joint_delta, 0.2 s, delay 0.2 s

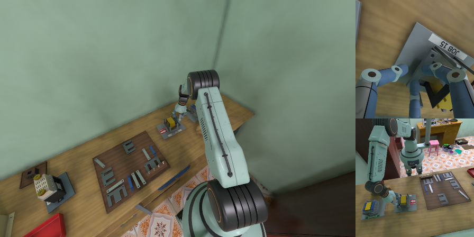R joints 25 54 75 15 51 -120, 553 -213 71, 1 18 -98, 8 98 18, 26, tips 0 -21 146, 18 11 146, -18 10 146. Torso joints 316. Base. Camera 33 165 768, 55 -39 -73, -58 -82 0

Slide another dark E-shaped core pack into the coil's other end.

R513526476499502485495t500500501i501500501m499501501 B500500500
